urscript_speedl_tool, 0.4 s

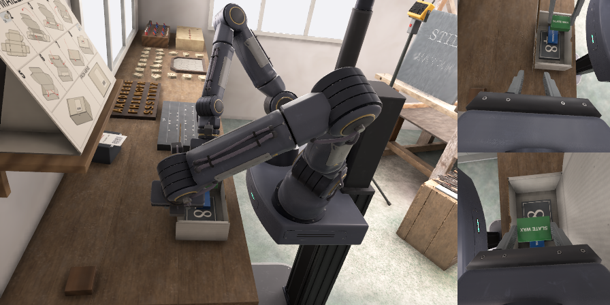R 5 619 854, 6 84 -54, -99 0 -10, 69. L -59 539 625, -6 80 60, 100 0 10, 40. Base. Camera 1584, 6 52 85, 99 -12 0

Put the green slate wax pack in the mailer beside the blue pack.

speedl(in_tool([0.121, 0.028, 0.093, 0.00, 0.00, -0.01]), a=5) # right
rq_move(99) # right
speedl(in_tool([-0.003, 0.000, -0.001, 0.00, 0.00, 0.00]), a=5) # left
rq_move(162) # left
set_base([0.000, 0.000, 0.000])
